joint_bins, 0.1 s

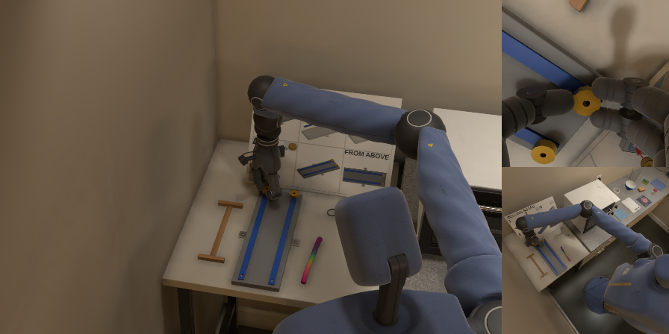R joints 98 4 -102 61 -84 12 134, 922 81 26, 1 -1 -100, 97 23 0, 14, tips 0 -22 159, 15 15 160, -15 15 160. Torso joints 635. Base. Camera -790 327 1527, 77 -9 -63, -12 -99 0

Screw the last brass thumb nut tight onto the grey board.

128 127 128 126 127 129 138 30 128 127 128 128 129 128 128 130 128 128 128 128 128
